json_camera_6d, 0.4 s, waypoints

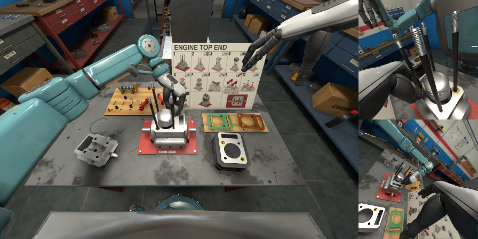R 218 -110 282, 0 57 82, -87 -41 29, 96, tips 15 -12 123, 21 106 124, 4 106 125. L -21 -28 457, -7 84 54, -95 -22 22, 1, tips 16 -36 124, 16 -59 125, 7 -45 63. Base. Head 0 55. Camera 495, 0 -57 -82
{"right": {"position": [0.218, -0.110, 0.282], "rotation": [-0.500, 0.710, -0.496, -0.866, -0.409, 0.287], "gripper": 0.096, "thumb": [0.015, -0.012, 0.123], "index": [0.021, 0.106, 0.124], "middle": [0.004, 0.106, 0.125]}, "left": {"position": [-0.021, -0.028, 0.457], "rotation": [-0.306, 0.500, -0.810, -0.949, -0.225, 0.220], "gripper": 0.001, "thumb": [0.016, -0.036, 0.124], "index": [0.016, -0.059, 0.125], "middle": [0.007, -0.045, 0.063]}, "base": [0.000, 0.000, 0.000], "head": [0.001, 0.959]}

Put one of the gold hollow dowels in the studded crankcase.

{"right": {"position": [0.218, -0.110, 0.282], "rotation": [-0.500, 0.710, -0.496, -0.866, -0.409, 0.287], "gripper": 0.096, "thumb": [0.015, -0.012, 0.123], "index": [0.021, 0.106, 0.124], "middle": [0.004, 0.106, 0.125]}, "left": {"position": [-0.020, -0.025, 0.455], "rotation": [-0.305, 0.501, -0.810, -0.950, -0.225, 0.219], "gripper": 0.000, "thumb": [0.016, -0.043, 0.122], "index": [0.017, -0.052, 0.123], "middle": [0.007, -0.045, 0.062]}, "base": [0.000, 0.000, 0.000], "head": [-0.001, 0.960]}
